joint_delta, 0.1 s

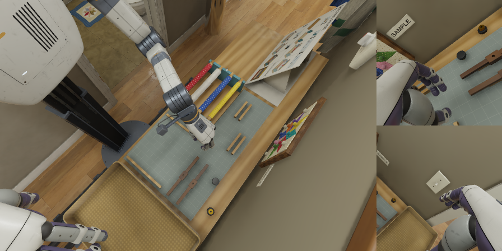R joints 102 63 -67 129 -98 97 -117, 445 -230 520, 0 0 -100, 100 0 0, 96, tips 15 -12 123, 21 106 124, 4 106 125, -13 107 122, -28 104 102. L joints 21 17 -40 102 9 -74 31, 533 67 121, 0 -1 -100, -98 21 0, 27, tips 15 -26 124, 24 -67 125, 6 -68 125, -10 -40 66, -21 -39 59. Torso joints 905. Base. Camera 593 -128 802, -18 32 -93, 90 44 -2

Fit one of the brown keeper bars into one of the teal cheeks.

R501499500499500500501500t500500500 L528436434448449496554499t500500500i500500500m500501500r500500500l500500500 B500500500
